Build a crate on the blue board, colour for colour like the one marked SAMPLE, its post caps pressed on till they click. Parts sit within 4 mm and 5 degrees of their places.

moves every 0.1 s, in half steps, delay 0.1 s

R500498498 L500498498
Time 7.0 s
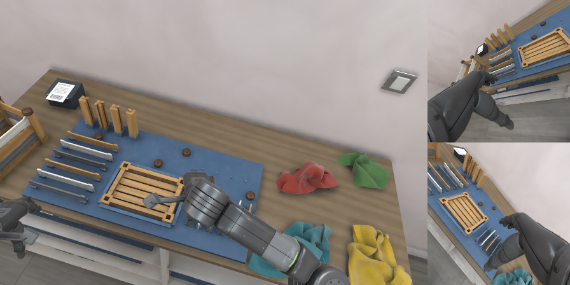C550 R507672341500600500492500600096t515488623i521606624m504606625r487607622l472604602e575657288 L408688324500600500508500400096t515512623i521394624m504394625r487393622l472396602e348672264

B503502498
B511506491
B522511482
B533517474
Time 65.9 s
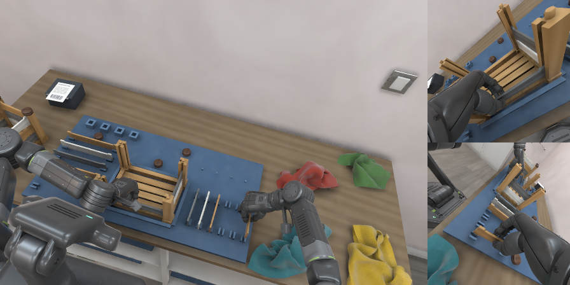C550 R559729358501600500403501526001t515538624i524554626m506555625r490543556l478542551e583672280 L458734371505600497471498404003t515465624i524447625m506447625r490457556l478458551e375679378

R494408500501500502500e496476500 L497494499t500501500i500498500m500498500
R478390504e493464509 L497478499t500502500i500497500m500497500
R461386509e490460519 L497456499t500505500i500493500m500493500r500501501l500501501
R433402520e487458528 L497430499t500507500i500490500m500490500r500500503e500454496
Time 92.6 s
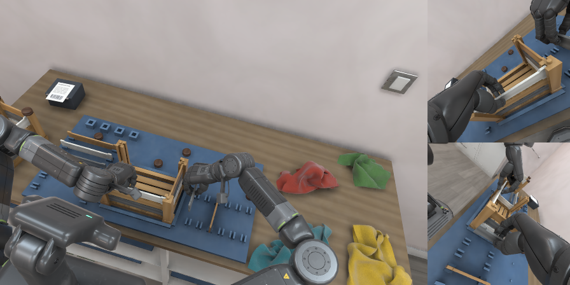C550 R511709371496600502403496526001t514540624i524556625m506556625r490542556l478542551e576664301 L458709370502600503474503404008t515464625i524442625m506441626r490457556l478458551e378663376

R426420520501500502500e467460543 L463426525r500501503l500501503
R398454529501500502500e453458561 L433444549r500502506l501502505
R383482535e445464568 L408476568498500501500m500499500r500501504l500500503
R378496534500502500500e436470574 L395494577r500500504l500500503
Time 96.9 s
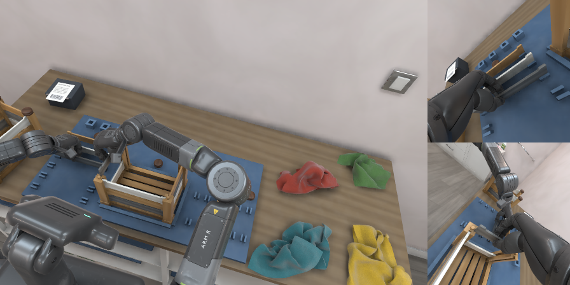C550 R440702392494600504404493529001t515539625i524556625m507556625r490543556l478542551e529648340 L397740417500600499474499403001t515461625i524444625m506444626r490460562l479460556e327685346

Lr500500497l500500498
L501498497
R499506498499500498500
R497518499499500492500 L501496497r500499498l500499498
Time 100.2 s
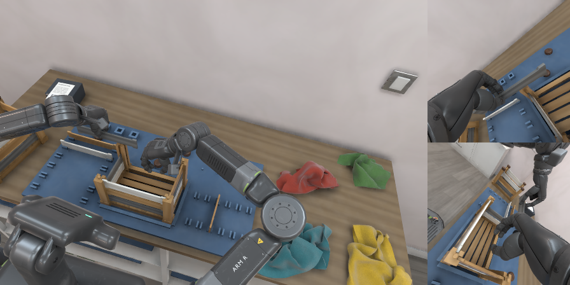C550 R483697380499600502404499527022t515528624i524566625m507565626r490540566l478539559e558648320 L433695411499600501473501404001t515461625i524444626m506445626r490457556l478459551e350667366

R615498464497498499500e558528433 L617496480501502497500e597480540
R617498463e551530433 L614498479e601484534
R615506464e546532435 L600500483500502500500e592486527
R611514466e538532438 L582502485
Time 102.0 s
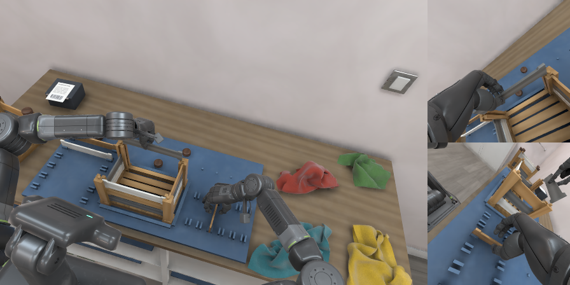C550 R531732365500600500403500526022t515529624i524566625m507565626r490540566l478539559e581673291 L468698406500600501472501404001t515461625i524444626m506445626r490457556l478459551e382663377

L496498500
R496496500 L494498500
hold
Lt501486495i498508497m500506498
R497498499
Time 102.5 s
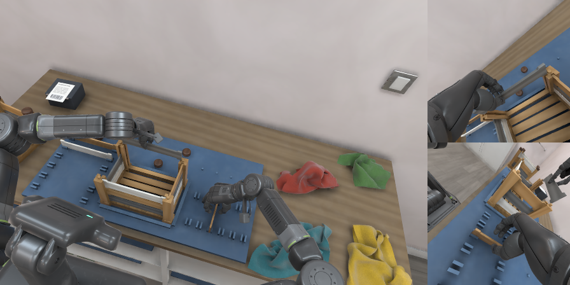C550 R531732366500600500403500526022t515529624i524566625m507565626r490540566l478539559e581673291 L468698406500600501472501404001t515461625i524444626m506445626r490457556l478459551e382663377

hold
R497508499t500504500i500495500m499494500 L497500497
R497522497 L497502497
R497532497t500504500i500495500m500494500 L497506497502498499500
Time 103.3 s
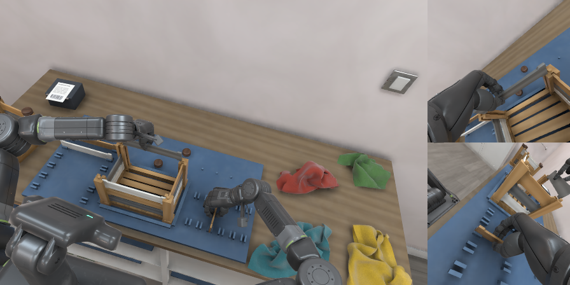C550 R531740366500600500403500526007t515535624i524558626m506556626r490540566l478539559e581674292 L468700406500600501472501404001t515460625i523444626m507444626r490457556l478459551e382664377

Rt500499500i499494500m500499499
Rt500502499i499499499m500497498
Rt500508497i499498498m500496497r500501498l501500499
Rt501513496i499497498m499494498r500500497l501500497
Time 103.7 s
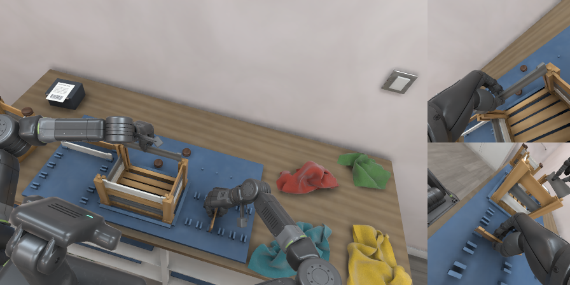C550 R530740366500600500403500526004t515535625i524553626m506554626r490540566l478539559e581674292 L468702406500600501472501404001t515460625i523444626m507444626r490457556l478459551e382665377

Ri499496498r500500497 L497506499501500502500
R497496499m499493497r500500497 L497522499504500505500
R497492499i499495498r500500497l501500498 L499542498505500507500
R497486499t501510497l501501498 L499560498
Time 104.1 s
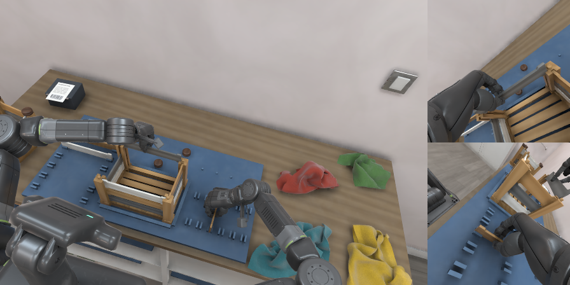C550 R531740366500600500403500526002t515537624i523554625m506554626r490540563l479540556e581674292 L468704406498600503472502404001t515460625i523444626m507444626r490457556l478459551e382665378

R499478498r500500497l500500498 L499572498e498532505
R497470499l500500498 L497578499e500536504
R497464499 L497576499e500538504
R497464499r500501498l500501498 L497574499e501540504
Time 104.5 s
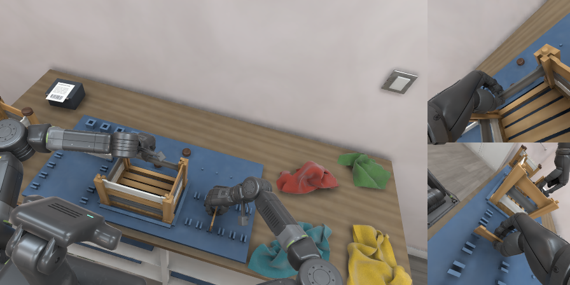C550 R531736366500600500403500526002t515537624i523554625m506554626r490540559l479540554e581673292 L468719406496600504472502404001t515460625i523444626m507444626r490457556l478459551e383672379

R499472498 L497560499t501487495m499507496e499532503
R497484499 L497542499
Rr500501499l500501499 L497526497
hold
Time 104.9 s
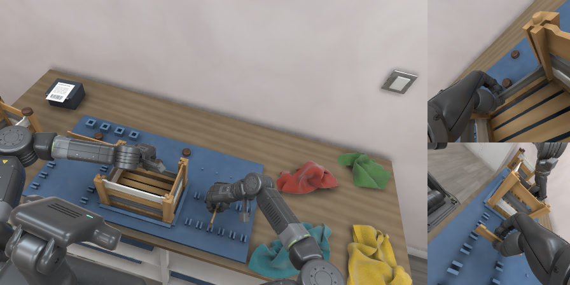C550 R531731366500600500403500526002t515537624i523554625m506553626r490541558l478541552e581671291 L468731406496600504472502404001t515461625i523444626m506445626r490457556l478459551e383679379

hold
Rt500510497i499496499r500501499
hold
Lt500493498i500504499m500503499
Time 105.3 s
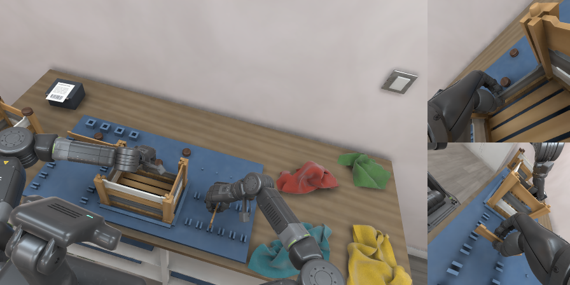C550 R530731366500600500403500526002t515537624i523554625m506553626r490541557l478542551e581671291 L468734406496600504472502404001t515461625i523445626m506445626r490457556l478459551e383680379

Lt500501500i500501500m500501500
R499486498 L497496499i500499500m500499500
R499468498 Lt500501500i499498500m500498500
R497440499 L497486499t500501500i499497500m500497500
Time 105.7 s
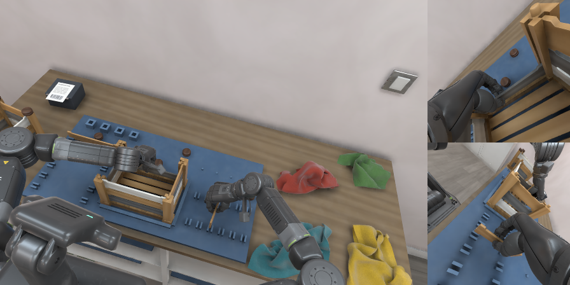C550 R531730366500600500403500526002t515537624i523555626m506553626r490542556l478542551e581671291 L468733406496600504472502404004t515463625i523444626m506444626r490457556l478459551e382680379

R496416500 L497468499t500502500i500497500m500497500
R486398501501500497500 L499444498t500508499i500493499m500493499r500502504l500501502
R470388505e485452517 L499420498t500509499i501493499m500493499r500501503l500502505
R444392515 L497400499r500502507e504444494
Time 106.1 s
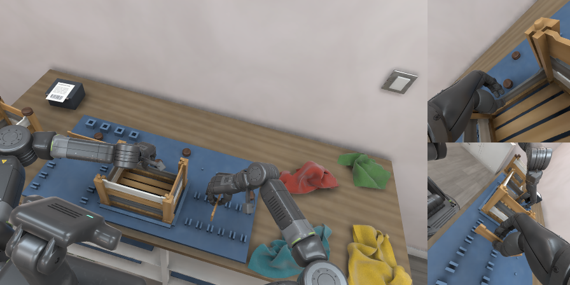C550 R530717366500600500403500526002t515537624i523555626m506553626r490542556l478542551e580667291 L468729406497600504472503404009t515464625i523441626m506441626r490457556l478459551e382677379

R417414524 L496386500t500503500
R395444528500498500500 L481388507r500500504l500500502
R384470532e457464570 L455406522r500500502
R378488534500498500500e450464571 L426436537499498498500r500500502l501500502
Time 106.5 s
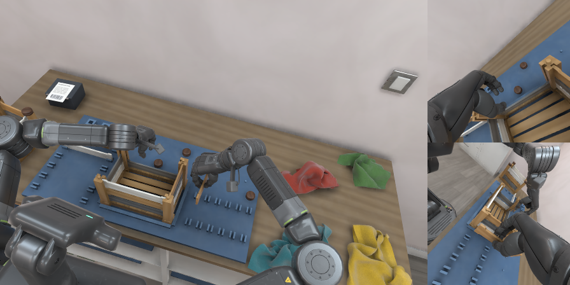C550 R514696371501600501403501525002t515537624i523555626m506553626r490542556l478542551e574656300 L467705407496600504472503404023t515472624i524434625m506435625r490459563l478461556e382665378

R376496533e442470576 L403470548
R376498533e436474574 L391492555r500500502l500500502
R376498535503498501500e428474573 L389500556497500499500l500500501
R378498534e419478572 L392498555l500500501
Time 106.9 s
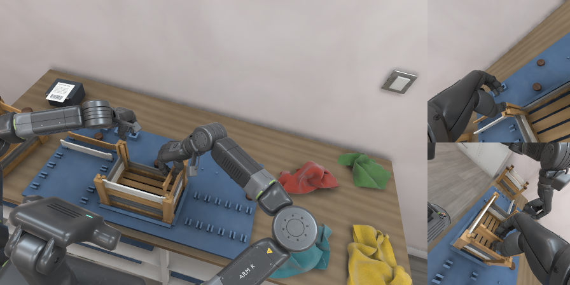C550 R491695377501600500403501524002t515537624i523555626m506553626r490542556l478542551e562649317 L451697415497600503473502404023t515472624i524434625m506435625r490459565l479461558e366665373

R377500532501498502500e412484571 L391498555499498498500
R380500534e408490566 L392500555499498498500
R380496534503498501500e405494558 L392504555499498498500
R389498530e402498553 L399524550497500499500
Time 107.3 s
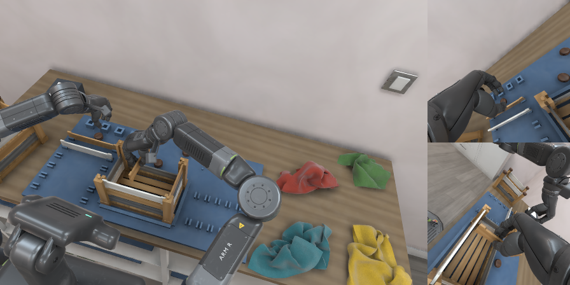C550 R462695386501600500403501523002t515537624i523555626m506553626r490542556l478542551e543645331 L425697429499600502474501404023t515472624i524434625m506434625r490459566l478461559e351669367

R403502527e410504544 L410550545
R428508519e432508530 L432576535500498500500
R461520511e461514521 L459600520
R488520502t499510496m500494497r499501499e485512512 L482604509
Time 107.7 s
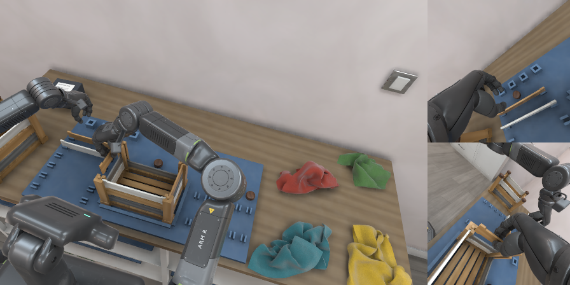C550 R440696392501600500402501522002t515537624i523555626m506553626r490542556l478542551e525645340 L405708439500600500474500403023t515472624i524434625m506434625r490459566l478461559e343675362

R499510498501498502500e498510505 L496596500
Re499506503 L501576497
R501498497 L501552497
L499528498
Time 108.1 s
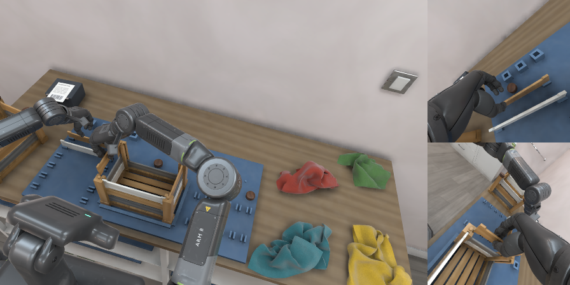C550 R439699393501600501402500521002t515537624i523554625m507553626r490543556l478542551e523647342 L403728440499600500474500403023t515472624i524434625m506434625r490459566l478461559e341682360

L501510497
hold
hold
hold
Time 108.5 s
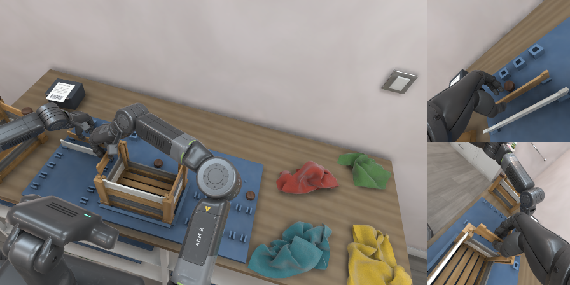C550 R438699393501600501402500521002t515537624i523554625m507553626r490543556l478542551e523647342 L403732440499600500475500403023t515472624i524434625m506434625r490459566l478461559e341684360

hold
hold
R505498496 L503496497
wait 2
L503496497
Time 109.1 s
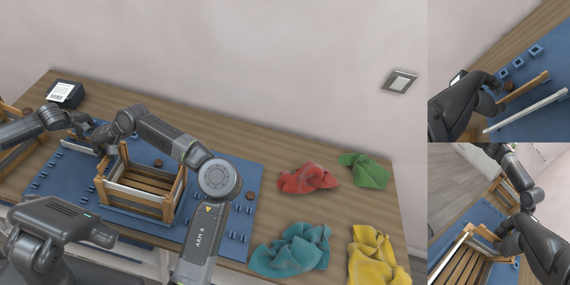C550 R439699392501600501402500521002t515537624i523554625m507553626r490543556l478542551e524647342 L403732440499600500474500403023t515472624i524434625m506434625r490459566l478461559e341684360

hold
L501498497t500497500i500501500m500502500
R505498496500500506500 L502512499499500498500t500495500i500504500m500505500
R507500497501498514500 L502526499t500495500
R506504498501498513500 L502532499t500495500i500504500m500505500
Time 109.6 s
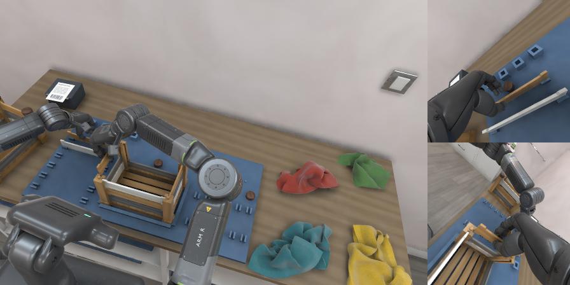C550 R439699392499600501402499521002t515537624i523554625m507553626r490543556l478542551e525647341 L403733440500600500474500403019t515470625i524436625m506436625r490459566l478461559e341684360

R503508497 L501528497t500495500i500504500m500505500
R501508497 L499516498t500495500i500504500m500505500
R501510497 L499504496t500495500i500504500m500505500
R501508497 Lt500495500i500504500m500505500
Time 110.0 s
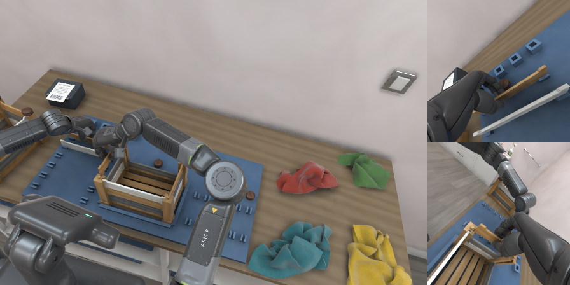C550 R439701392494600501402494520002t515537624i523554625m507553626r490543556l478542551e528651342 L403739440500600500474500403007t515464625i524441625m506443625r490459566l478461559e341686360

Lt500500499i500504501m500500499
Lt500500499i500504500m500500499
Li500504500
R501498497 Lt501492498i499502498m500504499r500501499
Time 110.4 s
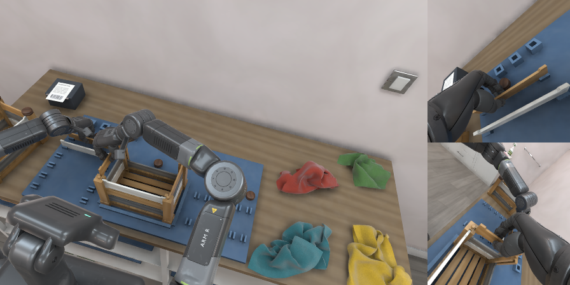C550 R439702392494600501402494520002t515537624i523554625m507553626r490543556l478542551e528651342 L403740440500600500474500403004t515463625i524444626m506444626r490459566l478461559e341686360

R500514496 Lt501487497i499503498m500506498r500500497l501500498
R500534496501500502500e500510504 L501496497t501485496i498505498m500507498
R501544497e500516506 L502490499i499506498m499507497r500500497l501500497
R502540499 L502482499t501488496r500500497
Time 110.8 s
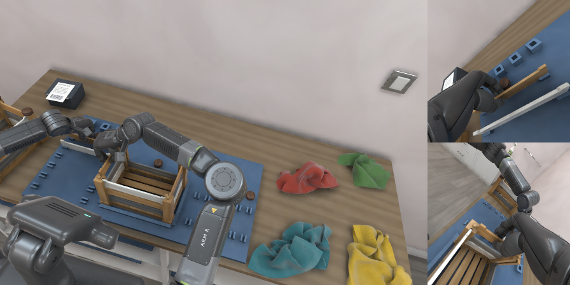C550 R439706392493600501402493520002t515537624i523554625m507553626r490543556l478542551e528652343 L403740440500600500474500403002t515461624i524444626m507444626r490459564l479461558e341686360

R501526497 L502474499l500500498
L501466497r500500497l500500498e500484500
L501462497
L501464497r500500497l500499498
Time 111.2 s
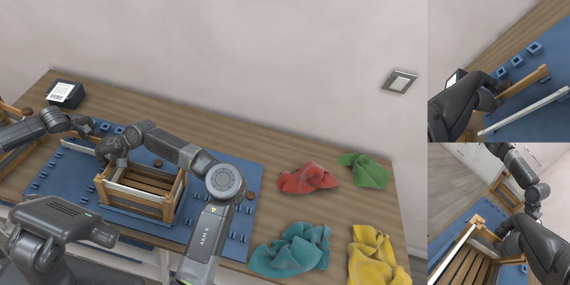C550 R439712393493600501402493520002t515537624i523554625m507553626r490543556l478542551e528655343 L403735440500600500474500403002t515461625i524445626m506445626r490460561l479461555e341685360

L501478497
Lr500499497l500499498
L501496497
hold
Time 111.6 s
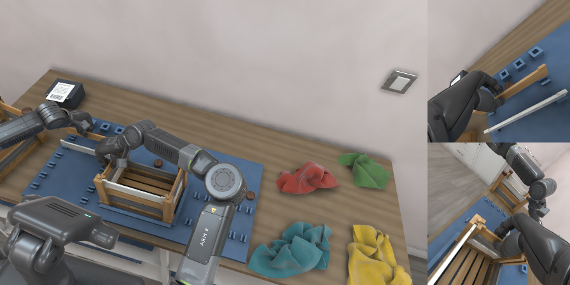C550 R439712392493600501402493520002t515537624i523554625m507553626r490543556l478542551e528655343 L403731440500600500474500403002t515461625i524445626m506445626r490459558l479460553e341683360

Rt499507498m499495498 Lr499499499l500499499
Rt500503499i500499499m500498499
R501496497t500499500i500501500m500501500
Rt500499500 Lm500508496r500498499
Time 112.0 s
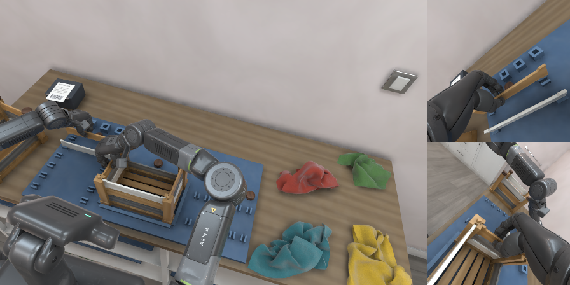C550 R439712392493600501402493520002t515537624i523554625m506553626r490543556l478542551e528655343 L403731440500600500474500403002t515461625i524445626m506445626r490458556l478458552e341683360

R502494499t500499500i500502500m500502500 L501496497
R503478497t500498500i500503500m500502500 L501480497
R503458497t500495500i500506500m500506500r500500501l500500501 L501460497
R503430497502502499500t500489500i500511500m500513499r500498504l501498503 L501432497502502499500
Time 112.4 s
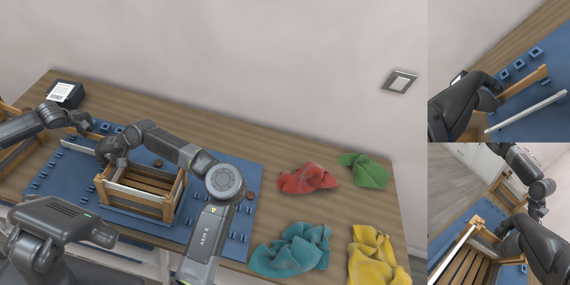C550 R439710392493600501402493520006t515535624i523557625m507556626r490543556l478542551e528654343 L403730440500600500474500403001t515461625i524445626m507445625r490457556l478458551e341683360

R511414496500504500500t500484500i500515500m500517499r500499503l501497504e500462483 L503412497
R550430496500512500500t500482501i500518500m500518500r500498506l501497504e529460469 L507394495503500501500e508462505
R595460495499522498500t500487500m500513500l500499505e564470456 L515384490503500501500e514456508
R622484494499528498500t500494500r500500504l500501503e582480447 L541394478503500501500e520460512
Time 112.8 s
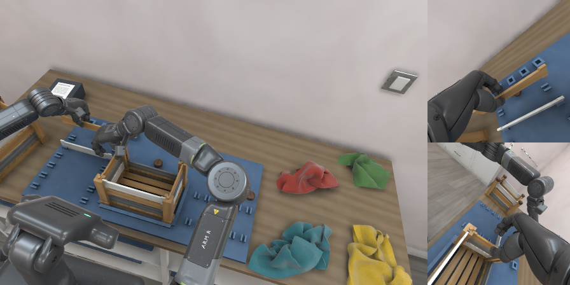C550 R443696392493600502403493524039t515519624i523573625m507573625r490541560l479539555e531647339 L403713440501600501474501403001t515461625i524445626m507445625r490457556l478458551e341677361

R628494493499532498500r500500502l500501503e582484440 L567414463502500499500e531464518
R624498495499532498500r500500502e575490439 L590448450e537472522
R624496495499530498500r500500502e570492436 L601474444e541478529
R624498493499530496500r500500502e563498435 L606494442e551484527
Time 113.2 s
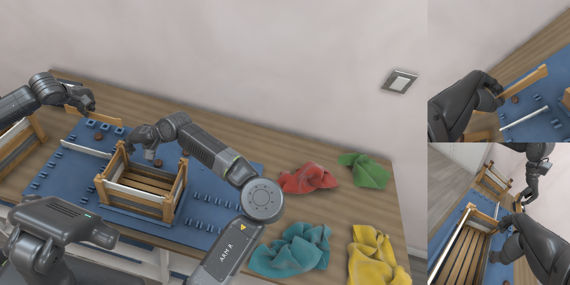C550 R469694392495600503411494545052t515513624i523580625m507580625r490540564l478539559e549643326 L416695433501600503474503403001t515461625i524445626m507445625r490457556l478458551e347669364

R626498494499532496500e558502435 L608496441e558482529
R626498494499532498500e555506436 L610498440
R624496493499530498500e547508439 L608498441500502500500
R626496492497530497500e542510441 L608496441
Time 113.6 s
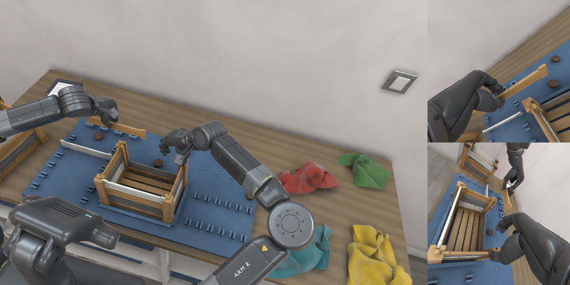C550 R493694391497600503422495562052t515513624i523580625m507580625r490540566l478539560e562644312 L436694423501600503474503403001t515461625i524445626m507445625r490457556l478458551e359665370

R624498493497530497500e537514445 L602498443
R623498495499530498500e532514449 L592498449
R624498495499532498500e529516452 L579502454
R623496495499532496500 L550510470
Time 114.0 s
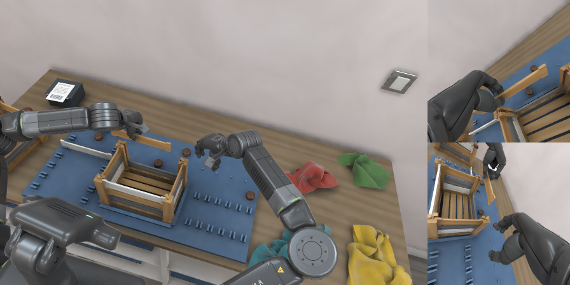C550 R523694390498600502440497580052t515513624i523580625m507580625r490540566l478539560e571647299 L461694410501600503473503404001t515461625i524445626m507445625r490457556l478458551e376661375

R618500495497530497500e524532469 L524520484
R616514496497530499500e523536472 L504516494
R613532497497530499500 L499506498
R595560495499524498500e521544481
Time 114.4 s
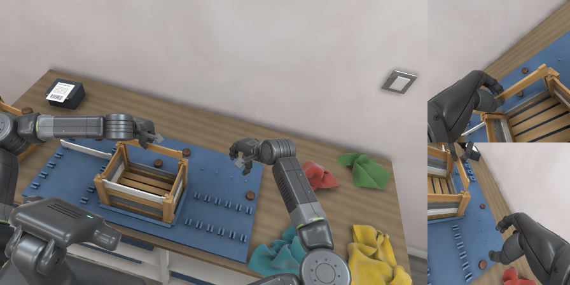C550 R550695389499600501460499592052t515513624i523580625m507580625r490540566l478539560e576653291 L468698406500600503473503404001t515461625i524445626m507445625r490457556l478458551e382662377

R573586495499518498500
R546608497499512498500
R519614499
R504610499
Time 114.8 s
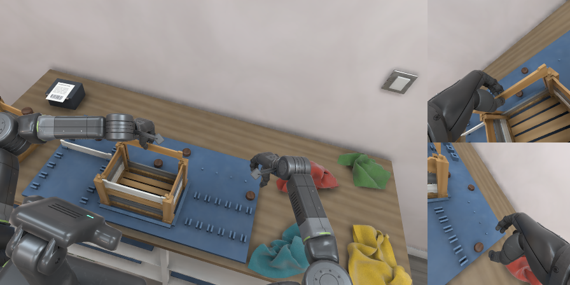C550 R566712388499600500473500596052t515513624i523580625m507580625r490540566l478539560e580662288 L469698406501600503473503404001t515461625i524445626m507445625r490457556l478458551e382662377

R499592498
R497568497
R497546497
R497522499
